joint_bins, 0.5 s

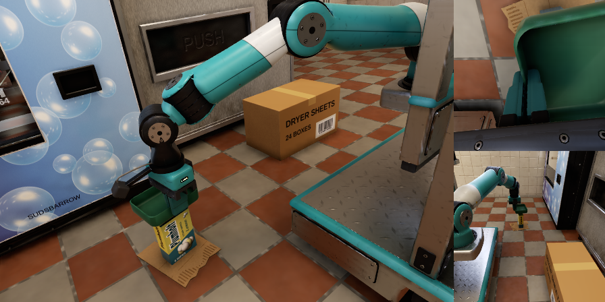R joints -70 73 48 0 59 150, 443 493 179, 0 0 -100, 99 17 0, 2. Torso joints 26. Camera -39 659 564, 74 -47 -48, -59 -80 -11

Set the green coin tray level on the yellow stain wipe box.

128 137 122 128 126 128 4 128
